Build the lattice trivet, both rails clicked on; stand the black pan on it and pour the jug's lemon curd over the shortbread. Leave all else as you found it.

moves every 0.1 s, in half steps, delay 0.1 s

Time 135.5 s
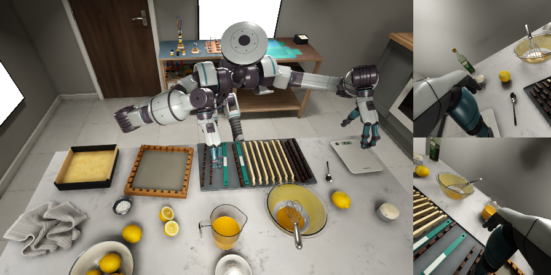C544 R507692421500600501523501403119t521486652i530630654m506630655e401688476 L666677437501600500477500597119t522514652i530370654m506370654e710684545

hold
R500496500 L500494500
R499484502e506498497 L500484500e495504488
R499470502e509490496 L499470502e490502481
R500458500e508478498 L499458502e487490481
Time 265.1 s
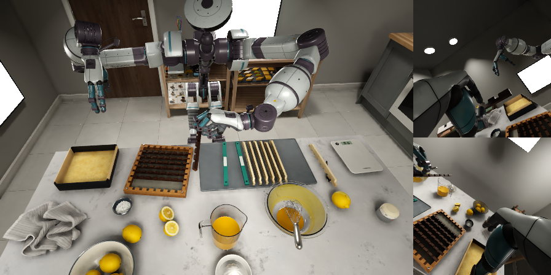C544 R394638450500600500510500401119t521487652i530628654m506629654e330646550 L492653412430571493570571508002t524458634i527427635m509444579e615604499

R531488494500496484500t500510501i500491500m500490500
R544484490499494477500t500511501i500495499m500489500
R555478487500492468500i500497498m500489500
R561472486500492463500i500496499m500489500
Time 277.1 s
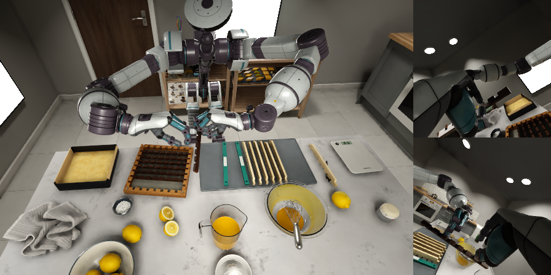C544 R479640388563577498577437495020t521538653i530578654m506578654e379651481 L492653412430571493570571508002t525458634i527427635m509444579e615604499

R530536501
R512510500
hold
hold
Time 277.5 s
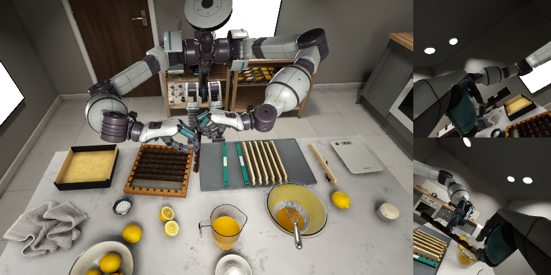C544 R485646388563577498577437495020t521538653i530578654m506578654e380654481 L492653412430571493570571508002t525458634i527427635m509444579e615604499

hold
hold
R498502499
R498502499
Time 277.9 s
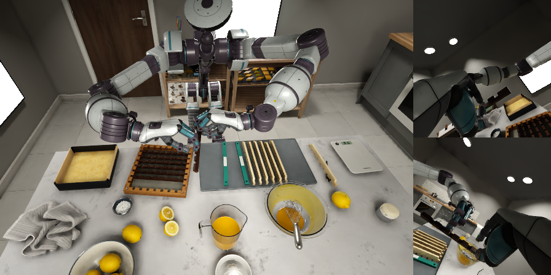C544 R485646388563577498577437495020t521538653i530578654m506578654e380654481 L492653412430571493570571508002t525458634i527427635m509444579e615604499

hold
hold
R499502497504498497500
R500506496506498494500e510520494
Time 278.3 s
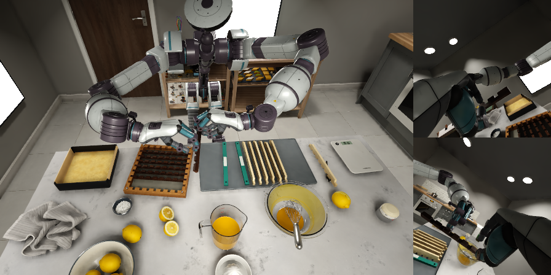C544 R484646388564577498577436495020t521538653i530578654m506578654e380654481 L492653412430571493570571508002t525458634i527427635m509444579e615604499

R501510494508500493500
R498510495507500495500e513528493
R497500496505500496500e509516496
R500502500
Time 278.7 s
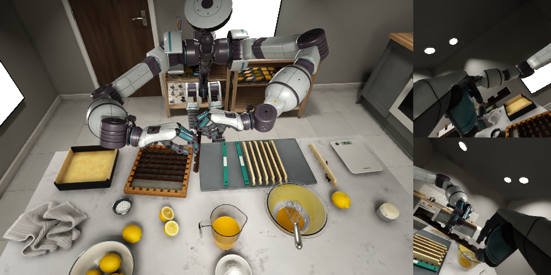C544 R484648387567574503574434492020t521538653i530578654m506578654e382659479 L492653412430571493570571508002t525458634i527427635m509444579e615604499

hold
hold
R504506500500498500500
R511512501
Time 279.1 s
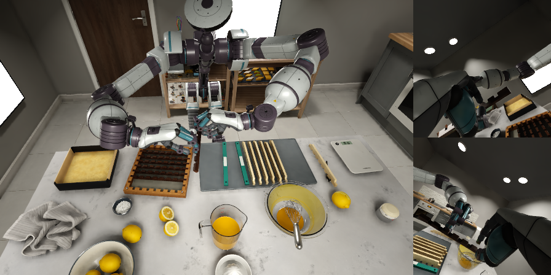C544 R484647387567574503574433491020t521538653i530578654m506578654e383659479 L492653412430571493570571508002t525458634i527427635m509444579e615604499

R515518502
R517518503
R517520503
R515518502
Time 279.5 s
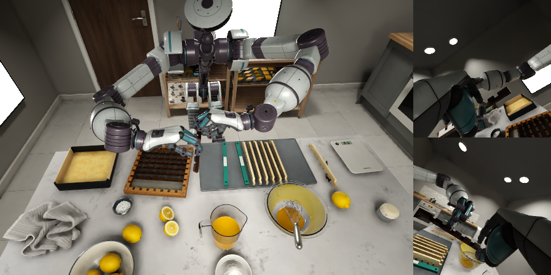C544 R487651388567574504574433492020t521538653i530578654m506578654e384661479 L492653412430571493570571508002t525458634i527427635m509444579e615604499

R509510500
hold
R500500500
hold
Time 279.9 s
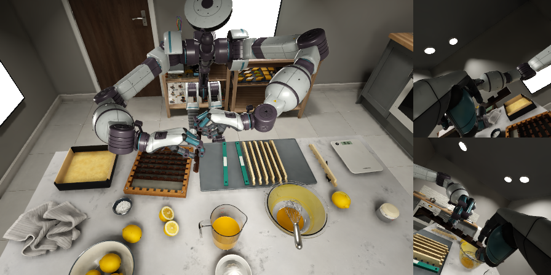C544 R489653388567574504574433492020t521538653i530578654m506578654e384663479 L492653412430571493570571508002t525458634i527427635m509444579e615604499

Rt500502500i500499500m500499500
Rt500506500i500496500m500495500
hold
Rt500505500i500496500m500495500
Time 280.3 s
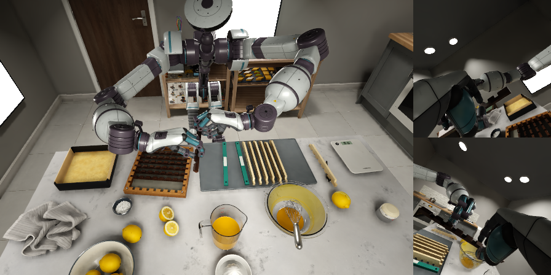C544 R489653388567574504574433492016t521540653i530577654m506576654e384663479 L492653412430571493570571508002t525458634i527427635m509444579e615604499

Rt500504500i500496500m500496500
Rt500501500i500496500
Rt500504498i500499499m500499499
Rt501509497i500498499m500499499
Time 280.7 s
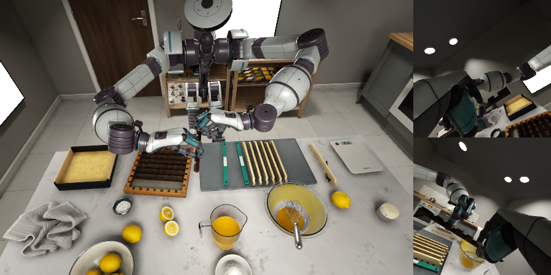C544 R489653388567574504574433492008t521543654i530572655m506572655e384663479 L492653412430571493570571508002t525458634i527427635m509444579e615604499

Rt501512496i500496498m500498498
Ri500495498m501496498
Ri500494498
hold
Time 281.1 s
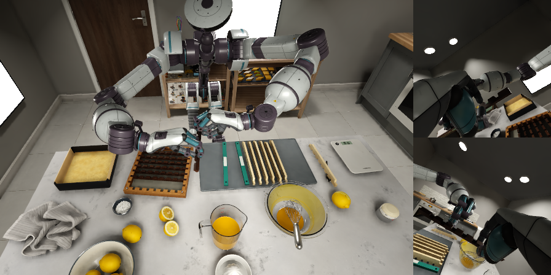C544 R489653388567574504574433492006t521546653i530572654m506572654e384663479 L492653412430571493570571508002t525458634i527427635m509444579e615604499

hold
Lt500497498i500503498
Lt499500500i500501500
Lt500501500i500499500
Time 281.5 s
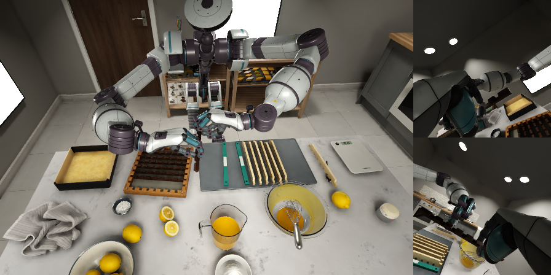C544 R489653388567574504574433492006t521546653i530572654m506572654e384663479 L492653412430571493570571508002t525458634i527427635m509444579e615604499

Lt500501500
Lt501502500i500498500
Lt500504500i499495500m500501506
Lt500506500i499492500m500500507
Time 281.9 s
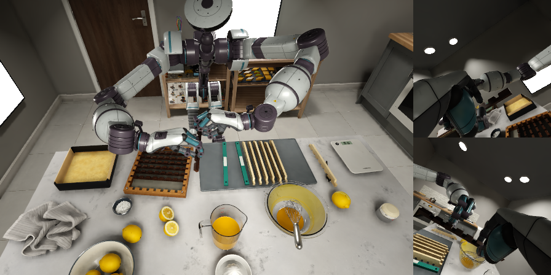C544 R489653388567574504574433492006t521546653i530572654m506572654e384663479 L492653412430571493570571508004t525460634i527426635m509445579e615604499

Li499493500m500500507
Lm500500507
Lm500501506
L502498501m500500505
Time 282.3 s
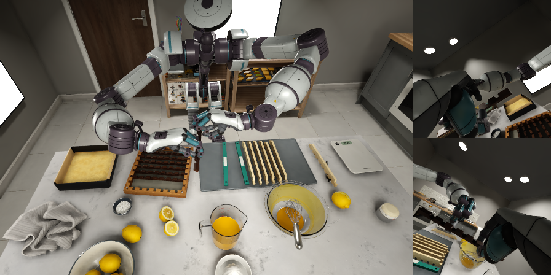C544 R489653388567574504574433492006t521546653i530572654m506572654e384663479 L492653412430571493570571508013t525465634i526418635m509445589e615604499

L506494501
L513486501
L521478503
L532470504
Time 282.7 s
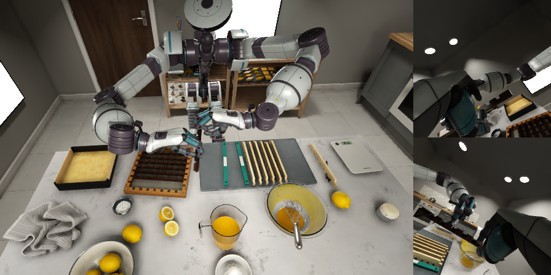C544 R489653388567574504574433492006t521546653i530572654m506572654e384663479 L494651412430571493570571508013t525465634i526418635m509445592e616603500

L543464506e532500525
L556458506e539504529
L567458508e544510532
L577456509e544504536
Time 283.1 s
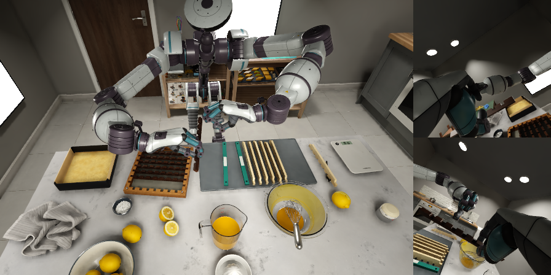C544 R489653388567574504574433492006t521546653i530572654m506572654e384663479 L504643413430571492570571508013t525465634i526418635m509445592e622603505

L586458509500502500500e546508540
L585458509e544512536
L577466509e536506534
L559472505
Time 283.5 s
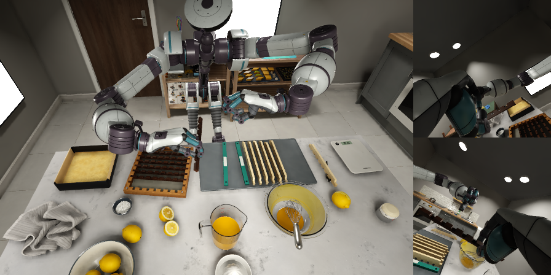C544 R489653388567574504574433492006t521546653i530572654m506572654e384663479 L522634415430571492570571507013t525465634i526418635m509445592e632604513

L539482504
L520490502
hold
L500500500
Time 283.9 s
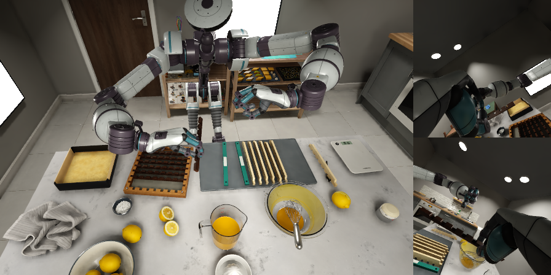C544 R489653388567574504574433492006t521546653i530572654m506572654e384663479 L530631416430571493570571507013t525465634i526418635m509445592e636604517

Rt502509497m500495498
hold
hold
hold
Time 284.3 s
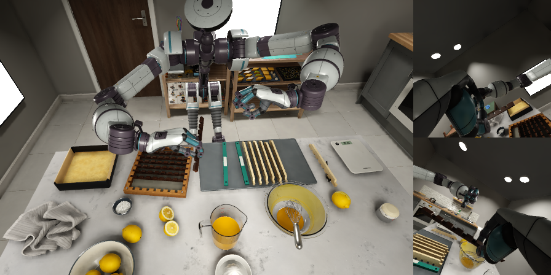C544 R489653388567574504574433492006t522546652i530572654m506572654e384663479 L530631416430571493570571507013t525465634i526418635m509445592e636604517

hold
R498502499
R497504501499502502500
R495508502499504502500
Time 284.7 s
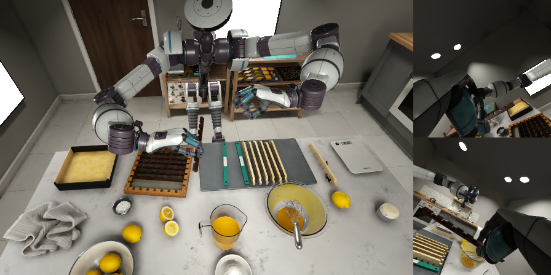C544 R489653388567574503574433492006t522546652i530572654m506572654e384663479 L530631416430571493570571507013t525465634i526418635m509445592e636604517

R488518505500510504500
R479530509501516507500
R468538512500522509500e440498542
R461540512501528510500e429490552
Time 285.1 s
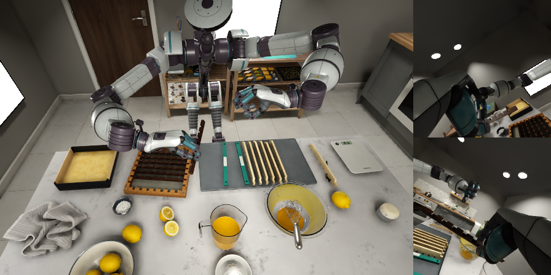C544 R486659389564577498576437485006t522546652i530572654m506572654e379664482 L530631416430571493570571507013t525465634i526418635m509445592e636604517

R458540513502534513500
R457542515502534513500
R457542515502534513500
R458544513504534514500
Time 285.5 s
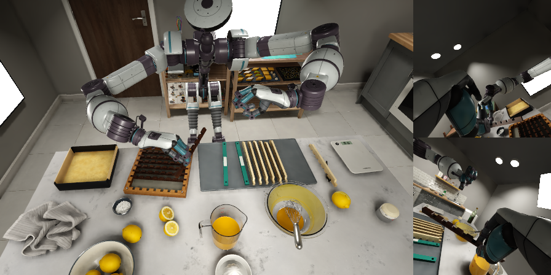C544 R477668391554583485575444466006t522546652i530572654m506571654e365661494 L530631416430571493570571507013t525465634i526418635m509445592e636604517

R458542513504534514500
R456542512505534512500e456456546
R456544512505534512500e463458541
R456542512507534513500
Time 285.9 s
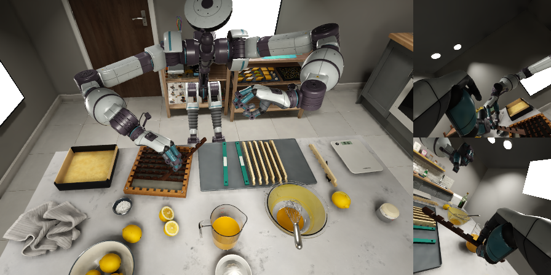C544 R467678393541588475569452445006t522546652i530572654m506571654e354654504 L530631416430571493570571507013t525465634i526418635m509445592e636604517

R459544511509534512500
R459544511510534510500
R457544511510534510500
R458544509510534510500
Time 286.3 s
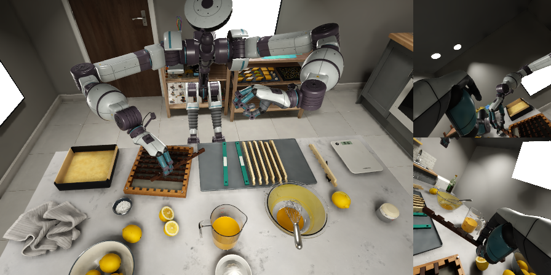C544 R457687396527592473556462427006t522546652i530572654m506571654e349649511 L530631416430571493570571507013t525465634i526418635m509445592e636604517

R458544509510534510500t500509498
R457542508510534510500
R458542509511534509500e497504505
R458544509512536507500e499500502
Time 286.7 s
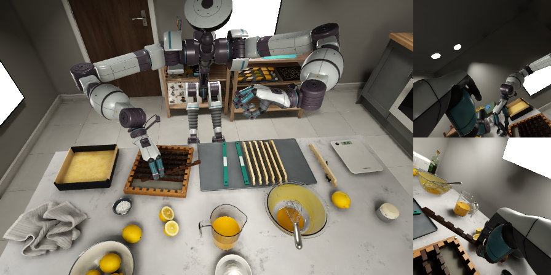C544 R447697398514596475538472412006t522546653i530572654m506571654e346650514 L530631416430571493570571507013t525465634i526418635m509445592e636604517

R458544509512534507500
R457546508512534507500
R457540508513534505500
R457532508513534505500
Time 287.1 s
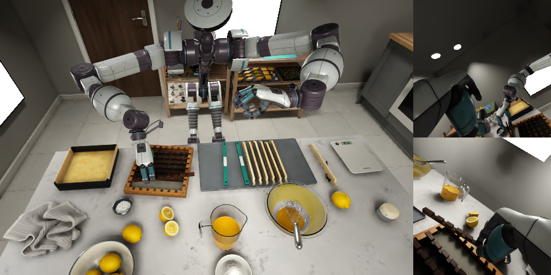C544 R438707400505598482516481403006t522546653i530572654m506571654e346651515 L530631416430571493570571507013t525465634i526418635m509445592e636604517

R461526508513530505500
R468522505511526504500
R477520503508520502500
R485518503506514501500
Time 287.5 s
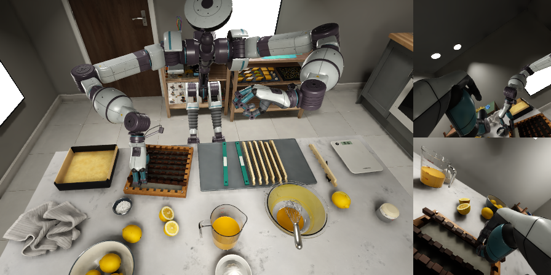C544 R430712402500599490495490401006t522546653i530572654m506571654e347652514 L530631416430571493570571507013t525465634i526418635m509445592e636604517

R492514502
hold
hold
R500500500
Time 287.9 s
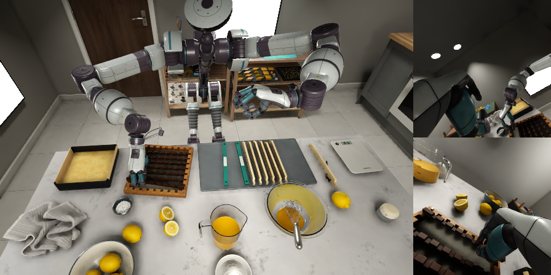C544 R428715402499600492491492401006t522546653i530572654m506571654e347653513 L530631416430571493570571507013t525465634i526418635m509445592e636604517

hold
R499500502
R499500506501496498500
R497500510502494497500
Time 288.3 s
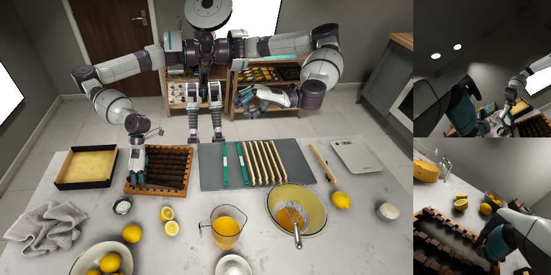C544 R428715403499600492491492401006t522546653i530572654m506571654e347653513 L530631416430571493570571507013t525465634i526418635m509445592e636604517

R497500510503492495500
R498498508
hold
hold
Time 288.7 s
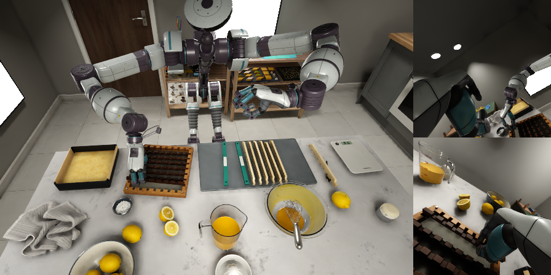C544 R428714405502600493495493400006t522546653i530572654m506571654e345653516 L529631416430571493570571507013t525465634i526418635m509445592e636604517

hold
R500506500503498499500
R500510500
R500512500
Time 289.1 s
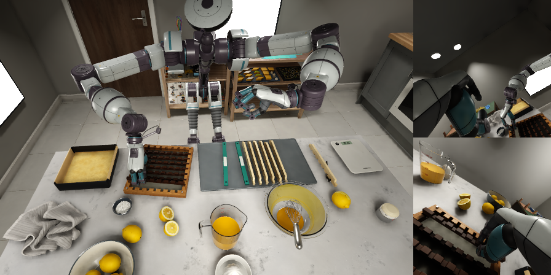C544 R428715405502600494496494400006t522546653i530572654m506571654e345653516 L530631416430571493570571507013t525465634i526418635m509445592e636604517

R502512501e501496498
R504510500
R505506498
R502510501500500496500
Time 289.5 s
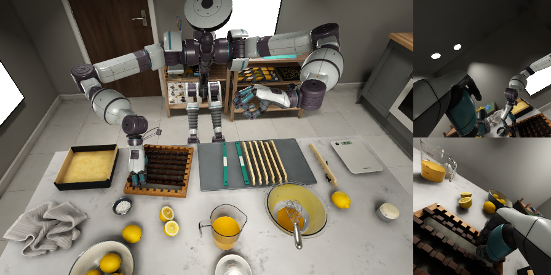C544 R428717405502600494496494400006t522546653i530572654m506571654e346653515 L530631416430571493570571507013t525465634i526418635m509445592e636604517

R499512502
R497510501500500496500
R497508501500500496500
hold
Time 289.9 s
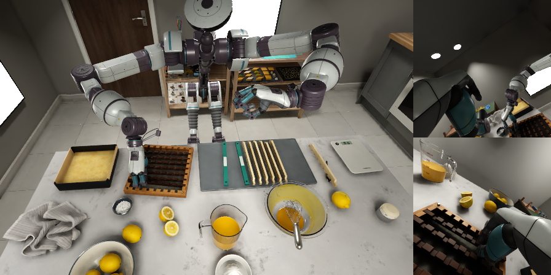C544 R428719405505600495496495400006t522546653i530572654m506571654e345653516 L530631416430571493570571507013t525465634i526418635m509445592e636604517

hold
R500500500
Rt499509497m500497499
Rt500507497i500495498m500498499
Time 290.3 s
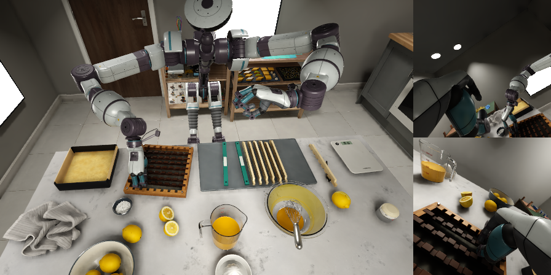C544 R428720405506600495496495400006t522546653i530572654m506571654e345654517 L530631416430571493570571507013t525465634i526418635m509445592e636604517

Rt500502500i500498500m500499500
Rt500499500i500501500m500500499
Rm500501500
Rt500499500i500501500
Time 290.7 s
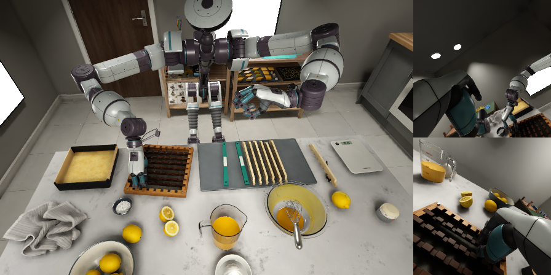C544 R428720405506600495496495400008t522544653i530573654m506572654e345654517 L530631416430571493570571507013t525465634i526418635m509445592e636604517

Ri500501500m500501500
Rt500498500i500502500m500502500
hold
Ri500501500
